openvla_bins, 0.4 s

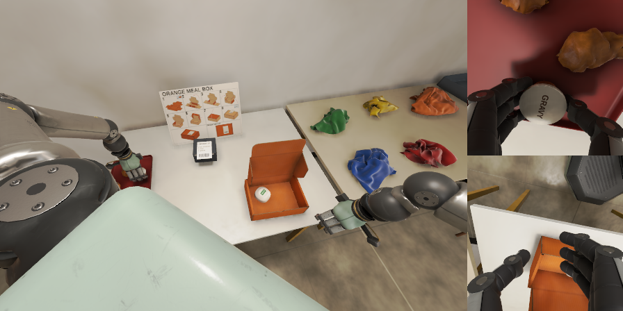R 336 217 610, -10 45 89, -87 39 -30, 40, tips 0 -30 145, 23 28 147, 0 28 147, -23 28 147. L -471 88 880, 0 60 80, -38 -74 56, 44, tips 0 30 144, 23 -26 146, 0 -32 147, -23 -26 146. Base. Head 32 53. Camera 783, 0 -60 -80

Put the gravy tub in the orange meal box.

128 128 128 128 128 128 81 128 128 128 128 128 128 128 128 128 128 128 128 128 123 122 128 128 128 60 128 127 128 128 129 128 128 130 128 128 129 128 128 128 128 128 128
